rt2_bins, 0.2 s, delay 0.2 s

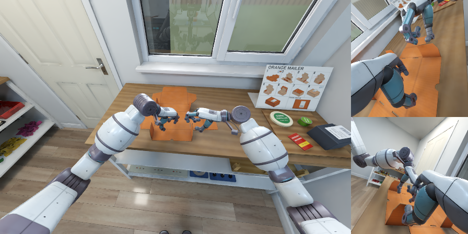R 584 -89 92, 3 60 -80, 32 75 58, 27, tips 24 25 134, 25 91 135, 9 54 93. L 622 37 40, -1 1 -100, -63 78 1, 43, tips 21 -15 149, 21 -102 150, 8 -54 93. Base. Head 0 48. Camera 173 -1 621, 67 0 -74, 0 -100 0

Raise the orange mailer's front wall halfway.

0 114 136 123 107 121 134 196 128 128 128 128 128 128 128 128 128 145 116 127 128 128 102 164 128 128 128 128 128 128 128 128 128 128 128 128 128 128
